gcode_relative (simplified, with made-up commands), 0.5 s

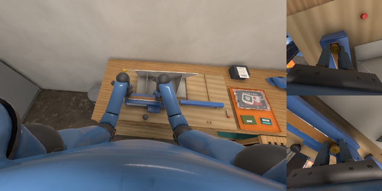R 507 -77 906, 0 0 -100, 73 -68 0, 29. L 498 160 905, 0 0 -100, 90 -43 0, 24. Base. Camera 94 5 1711, 46 4 -89, 9 -100 0

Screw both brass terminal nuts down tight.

T2 G91 G1 X-0.6 Y1.3 Z-0.1 A0.1 B-0.1 C-38.8 S15.9
